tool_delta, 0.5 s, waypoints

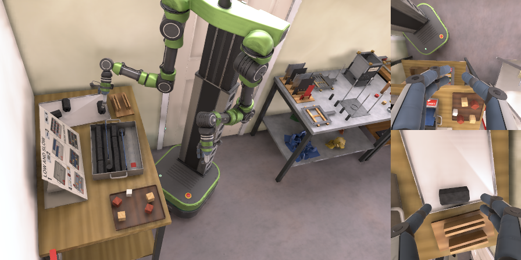R -355 1384 1351, -23 97 5, -28 -12 95, 92, tips 0 -56 146, 12 54 147, -12 54 147. L 238 1283 906, 0 100 0, 26 0 -96, 21, tips 0 20 146, 12 -18 146, -12 -19 147. Base. Camera 1484, 12 76 64, 99 -16 0

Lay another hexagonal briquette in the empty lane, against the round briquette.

R494495565500500500501t500500500i500500500m500500500 L500500500500500500499i500500500m500500500 B500500500
